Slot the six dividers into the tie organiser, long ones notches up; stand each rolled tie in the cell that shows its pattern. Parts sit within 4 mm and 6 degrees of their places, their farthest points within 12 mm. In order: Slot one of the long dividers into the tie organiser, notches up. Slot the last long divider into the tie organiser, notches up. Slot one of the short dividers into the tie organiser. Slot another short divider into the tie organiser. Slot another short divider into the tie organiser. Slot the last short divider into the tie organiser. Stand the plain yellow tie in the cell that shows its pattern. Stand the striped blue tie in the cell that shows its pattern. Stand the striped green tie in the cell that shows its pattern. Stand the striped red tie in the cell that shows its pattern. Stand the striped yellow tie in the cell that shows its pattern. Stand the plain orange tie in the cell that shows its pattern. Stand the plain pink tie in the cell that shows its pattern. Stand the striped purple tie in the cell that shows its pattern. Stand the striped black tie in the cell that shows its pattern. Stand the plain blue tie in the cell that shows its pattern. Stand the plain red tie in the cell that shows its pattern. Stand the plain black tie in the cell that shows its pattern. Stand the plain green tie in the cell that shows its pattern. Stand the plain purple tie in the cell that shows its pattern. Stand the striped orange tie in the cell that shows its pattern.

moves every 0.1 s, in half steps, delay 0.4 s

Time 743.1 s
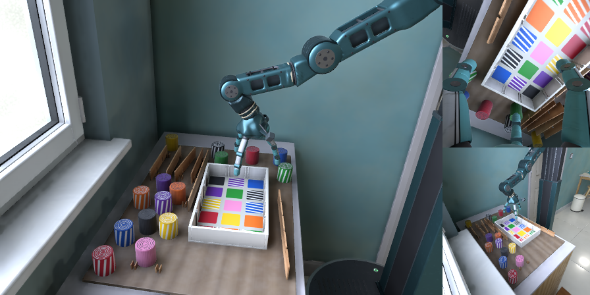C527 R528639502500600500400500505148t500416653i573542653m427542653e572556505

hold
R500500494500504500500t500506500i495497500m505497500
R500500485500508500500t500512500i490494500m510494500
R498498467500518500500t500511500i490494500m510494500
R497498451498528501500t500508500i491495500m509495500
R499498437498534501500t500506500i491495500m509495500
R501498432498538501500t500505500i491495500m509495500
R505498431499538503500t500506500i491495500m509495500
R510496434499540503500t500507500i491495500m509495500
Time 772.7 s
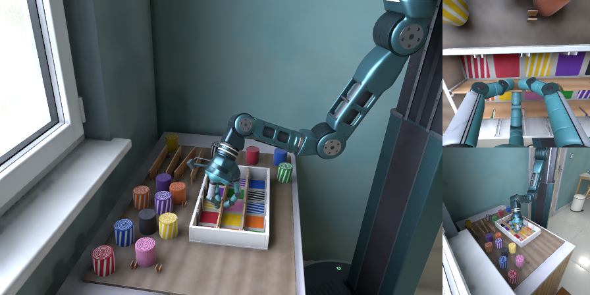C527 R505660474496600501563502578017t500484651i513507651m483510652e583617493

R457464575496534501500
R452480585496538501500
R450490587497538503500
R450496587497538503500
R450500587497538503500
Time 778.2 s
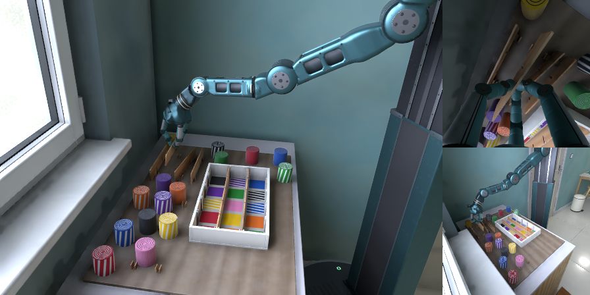C527 R465646543487599502598513484000t500489652i506503651m494503651e550577519

hold
hold
hold
R504500494502496499500
R511500490502490499500
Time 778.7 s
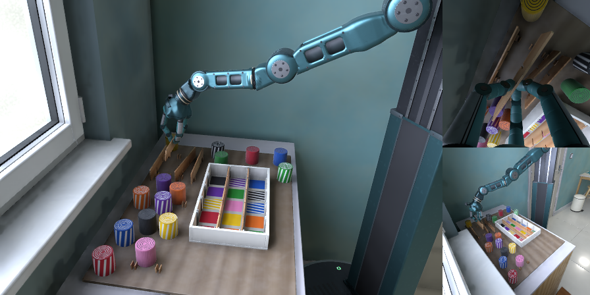C527 R465643543487599502598513484000t500489652i506503651m494503651e549569520

R521500481500482500500
R529498474499476498500
R538500467501468497500
R542500461501464497500
R545502458501462497500
R545502458501462497500
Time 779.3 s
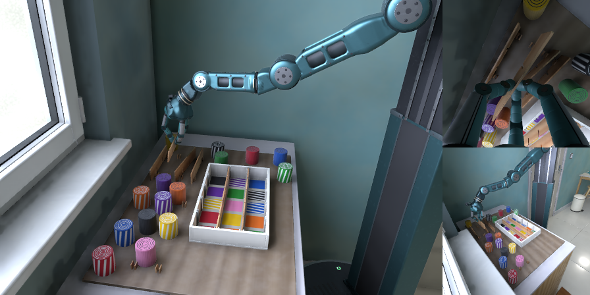C527 R467643541487599502599513491000t500489652i506503651m494503651e553575519

R545502458501460497500
R545500458501460497500
R545500458502462499500
R545502458502462499500
R545502458501462497500
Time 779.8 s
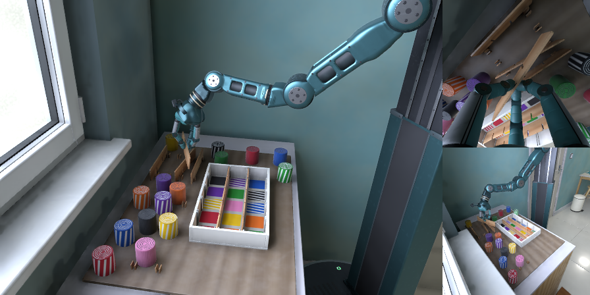C527 R478643531489599500597511522000t500489652i506503651m494503651e564588515

R545502458501460497500
R543502459501460497500
R543502459501462497500
R545502458502462499500
R545502458502462499500
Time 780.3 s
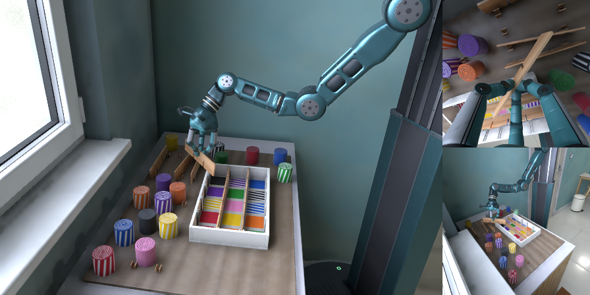C527 R490643520490600498583509555000t500489652i506503651m494503651e573595511

R545500458502462499500
R545500458502460499500
R545502458502460499500
R543502459502462499500
R544502461502464499500
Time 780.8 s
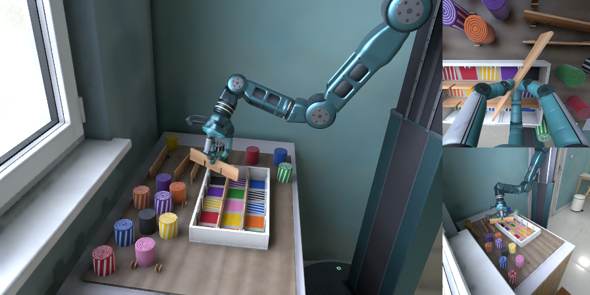C527 R502644509491600498558507581000t500489652i506503651m494503651e580600508

R539500464502466499500
R531500473502474499500
R519502481500484500500
R510508491500492500500
R502512499
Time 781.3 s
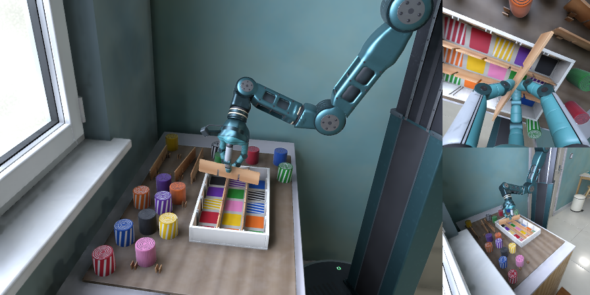C527 R514644498492600497527505596000t500489652i506503651m494503651e586603504

R500510500
hold
R500500500
hold
hold
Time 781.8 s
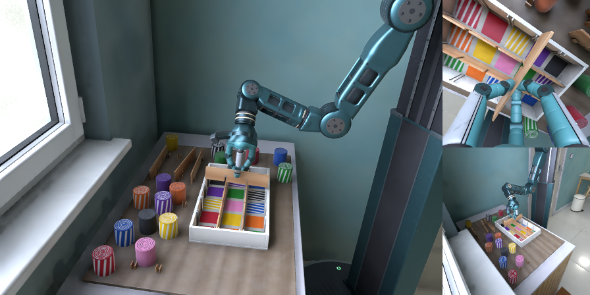C527 R518646494492600497513504599000t500489652i506503651m494503651e588604502

hold
R498506501503500501500
R498514501507500502500
R501518497
R501520497502500499500
R500522500498500494500
R496522501499500492500
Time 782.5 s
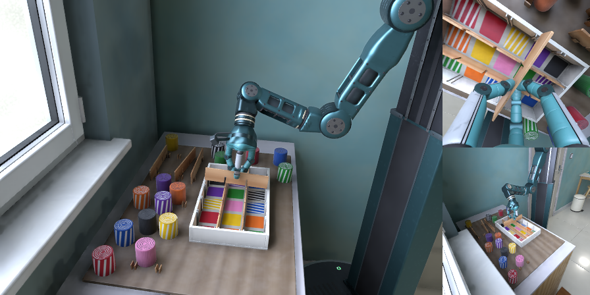C527 R518647494492600498513503599000t500489652i506503651m494503651e589604502

R494520502499500492500
R496518499499500492500
hold
R500502500
hold
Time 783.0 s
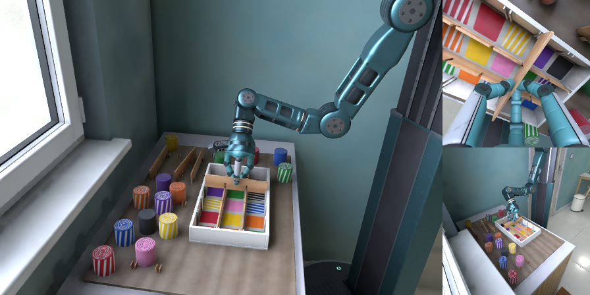C527 R518653494496600500513501599000t500489652i506503651m494503651e588604502

hold
R500512500
R500526500
R500532500
R500530500
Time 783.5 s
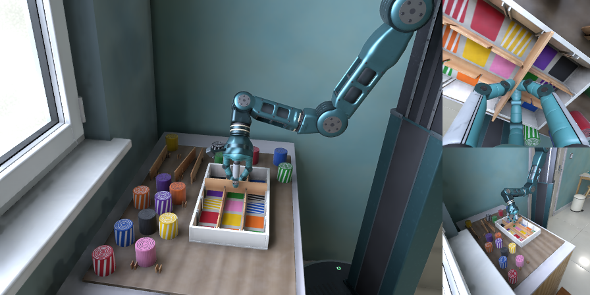C527 R518654494499600499513501599000t500489652i506503651m494503651e586603502

R500522500
R500512500
R500506500
hold
hold
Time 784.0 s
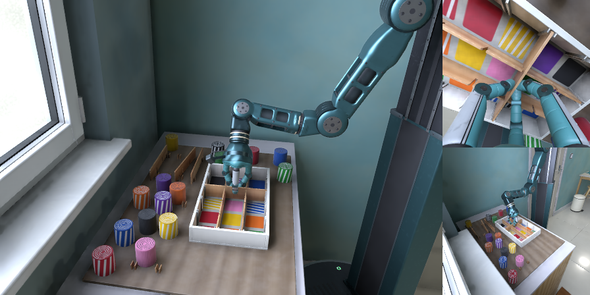C527 R518661494499600499513501599000t500489652i506503651m494503651e586603502

R500506500t500516491i482490487m518489486
Rt500501500i499500500m501500500
Rt500499500i501500500m499500500
Rt500499500i501501500m499501500
Rt500499499i501501499m499501499
Rt500498500i502501500m498501500
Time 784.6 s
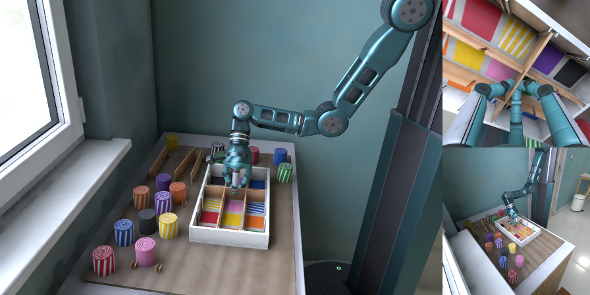C527 R518661494498600499513501599000t500489652i506503651m494503651e586603502

R500502500t500491500i510506501m489506500
R500494500t500486500i516509502m484510501
R502480499t500490500i519511502m481511501
R500466500t500498500i521512503m479512503
R497450505500506500500i515508502m486508502
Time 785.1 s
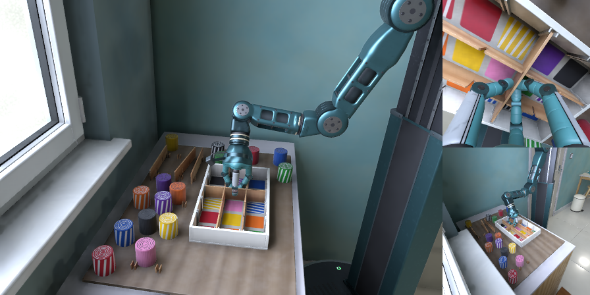C527 R517662494498600499513501599006t500485652i508505650m492504651e586603502

R490436514498514501500i503502501m495503502
R483446524497526499500i495497500m504498501
R477468533499534498500i492496500m507496500
R474484538500538500500m506496500
R472490538500538500500
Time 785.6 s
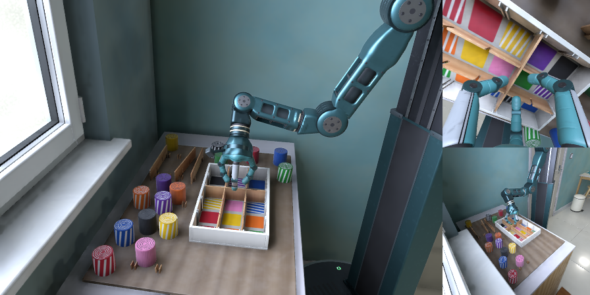C527 R517653495498600499516501599044t500475652i529517652m472516652e586603502

R474496538500538500500m502499500
R474500538500536500500
R474502538500536500500
R474502538501538502500
R474502536501538502500
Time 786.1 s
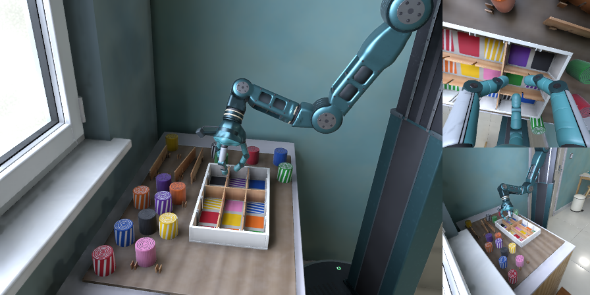C527 R511646504499600499546502589033t500476652i522512652m478513653e583602505

R474504538500538500500
R474506538498538501500
R474506538499538503500
R474506538501538502500
R476508537501536502500
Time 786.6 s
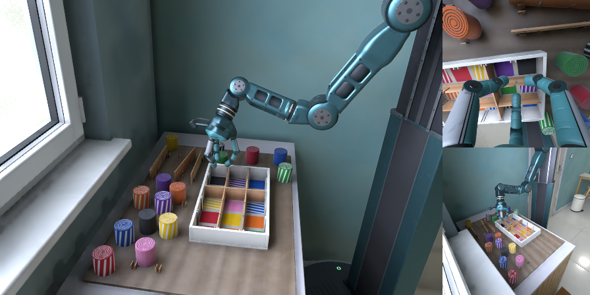C527 R504647514498600499573502568033t500476652i521512652m479512652e581600508

R476508535501536502500
R474508536500538500500
R474508536500538500500
R474508538501538502500
R474508538501538502500
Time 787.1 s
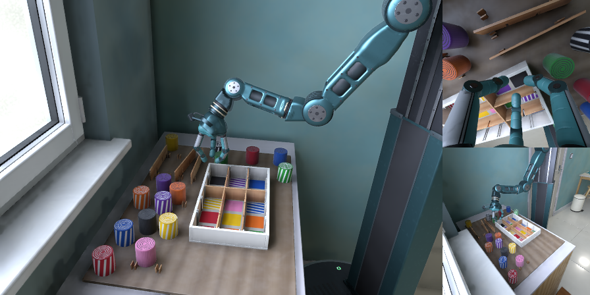C527 R497649524497600499592503540033t500476652i521512652m479512652e578598511

R474508538501536502500
R476508535501534502500
R479508532502532499500
R485506524502524499500
R488502514501516502500
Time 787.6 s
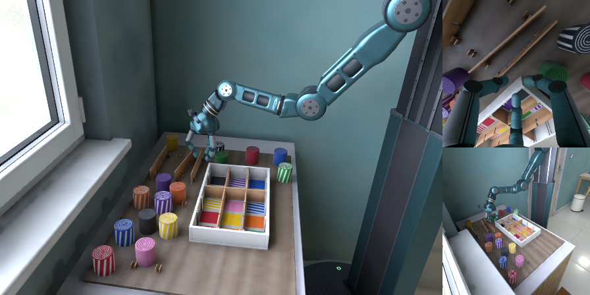C527 R490651533496600499600504506033t500476652i521512652m479512652e573595513

R496502506501508502500
hold
hold
R500498500
R500502500t500502500i498499500m502499500
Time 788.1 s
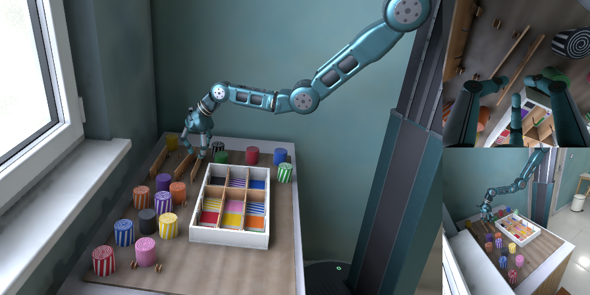C527 R486653540496600500599504484033t500476652i521512652m479512652e568591515

R500516500t500504500i496498500m504498500
R500530500499500498500t500504500i496498500m504498500
R500536500t500504500i496498500m504497500
R500536500t500504500i496498500m504497500
R502530499t500504500i496498500m504497500
R500520500t500504500i496497500m505497500
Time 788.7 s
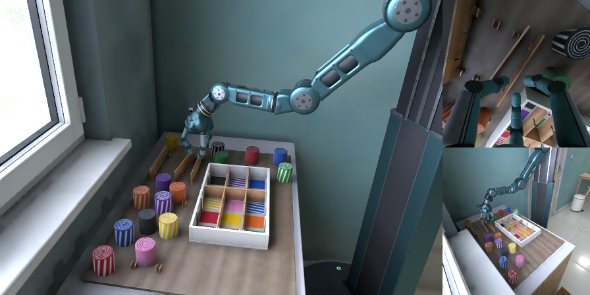C527 R486654540496600501599504483029t500478652i520511652m480511653e568591515

Rt500504500i496497500m505497500
Rt500504500i496497500m505497500
Rt500504500i495497500m505497500
Rt500504500i495497500m505497500
Rt500499500i495497500m506497499
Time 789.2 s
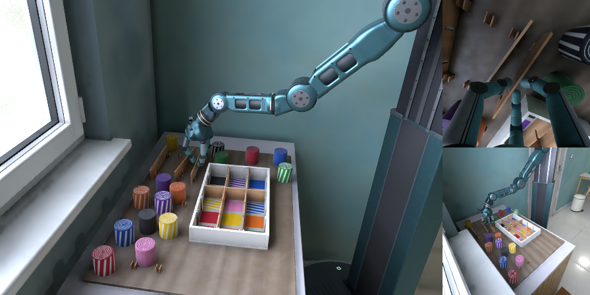C527 R486662540497600500599503483015t500484652i514508653m487508653e566589516

Rt500506497i492495495m509495494
Rt500518490i479488484m522487483
Rt500529481i470482472m531482471
R500500500t500529480i468482469m533481468
Rt500529480m533481468
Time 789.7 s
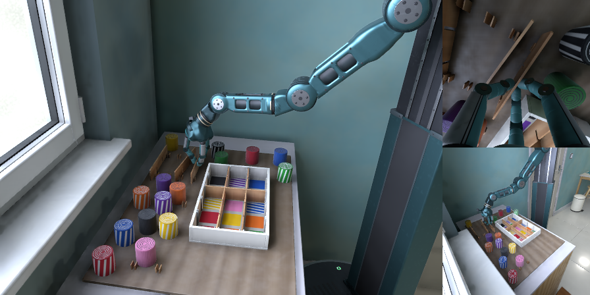C527 R486662540496600500599504483006t500487653i509505654m491505654e566589516

R500498500
R500488500
R500474500
R500452500
R499434498
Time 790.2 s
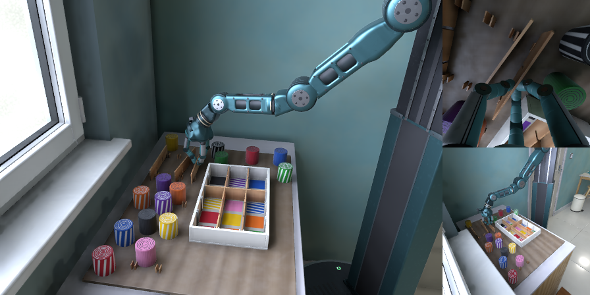C527 R486662540497600500599503483000t500489652i506503651m494503651e566589516

R504420492500494500500
R509416482500486500500
R517436467502476499500
R523464453502468499500
R525484448502462499500
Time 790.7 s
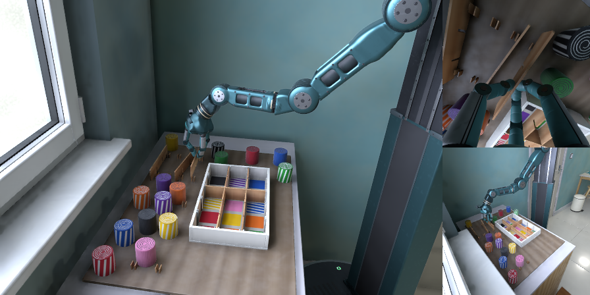C527 R486653540496600500599504483000t500489652i506503651m494503651e568591515

R523492448500462500500
R523496448499462498500
R523498448501462497500
R525500448502462499500
R526502450500462500500
